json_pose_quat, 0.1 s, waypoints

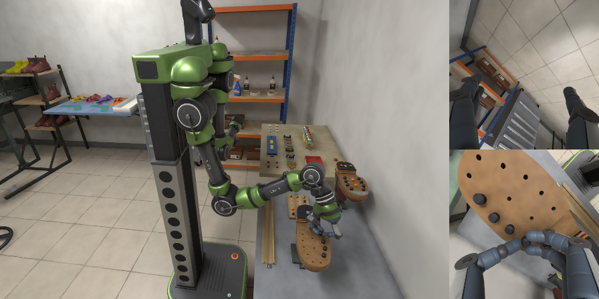R 526 -310 1018, 0 0 -100, -73 69 0, 4, tips 0 -12 129, 12 11 131, -12 8 130. L 83 564 885, -2 48 -88, -70 -63 -33, 126, tips 0 75 145, 12 -74 147, -12 -74 147. Base. Camera 306 -954 1703, -16 86 -48, 99 16 -3
{"right": {"position": [0.526, -0.310, 1.018], "rotation": [0.001, 0.397, -0.918, 0.000], "gripper": 0.004, "thumb": [0.000, -0.012, 0.129], "index": [0.012, 0.011, 0.131], "middle": [-0.012, 0.008, 0.130]}, "left": {"position": [0.083, 0.564, 0.885], "rotation": [0.226, -0.898, 0.363, 0.101], "gripper": 0.126, "thumb": [0.000, 0.075, 0.145], "index": [0.012, -0.074, 0.147], "middle": [-0.012, -0.074, 0.147]}, "base": [0.000, 0.000, 0.000]}

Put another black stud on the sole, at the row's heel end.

{"right": {"position": [0.526, -0.310, 1.015], "gripper": 0.001, "thumb": [0.000, -0.010, 0.129], "index": [0.012, 0.010, 0.130], "middle": [-0.012, 0.007, 0.129]}, "left": {"position": [0.083, 0.565, 0.884]}}
